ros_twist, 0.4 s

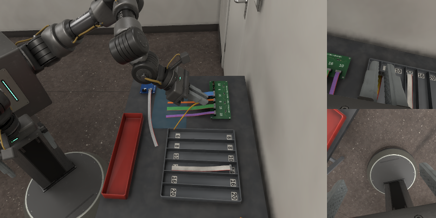R 457 16 226, 0 0 -100, 0 -100 0, 110. L 653 492 210, 60 51 -62, 64 -77 -1, 11. Camera 992 66 774, -53 41 -74, 69 71 -10

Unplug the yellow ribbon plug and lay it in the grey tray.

right_twist: {linear: {x: 0.000, y: 0.000, z: 0.000}, angular: {x: 0.00, y: 0.00, z: 0.00}}
right_gripper: {position: 0.110}
left_twist: {linear: {x: 0.011, y: 0.010, z: -0.063}, angular: {x: -0.01, y: -0.02, z: -0.02}}
left_gripper: {position: 0.000}
